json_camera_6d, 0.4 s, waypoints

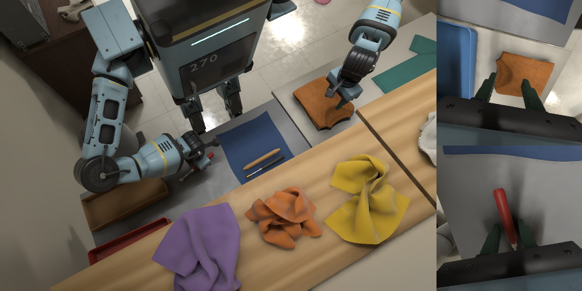R -74 74 1088, 6 38 92, 64 70 -32, 35. L 414 -163 963, 6 37 93, -46 -81 35, 50. Base. Camera 1045, -6 -37 -93
{"right": {"position": [-0.074, 0.074, 1.088], "rotation": [0.769, -0.607, 0.200, 0.637, 0.699, -0.325], "gripper": 0.035}, "left": {"position": [0.414, -0.163, 0.963], "rotation": [-0.884, 0.451, -0.122, -0.463, -0.814, 0.351], "gripper": 0.050}, "base": [0.000, 0.000, 0.000]}

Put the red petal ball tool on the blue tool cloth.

{"right": {"position": [-0.074, 0.075, 1.087], "rotation": [0.769, -0.608, 0.199, 0.637, 0.699, -0.326], "gripper": 0.024}, "left": {"position": [0.414, -0.163, 0.963], "rotation": [-0.884, 0.451, -0.122, -0.463, -0.814, 0.351], "gripper": 0.050}, "base": [0.000, 0.000, 0.000]}
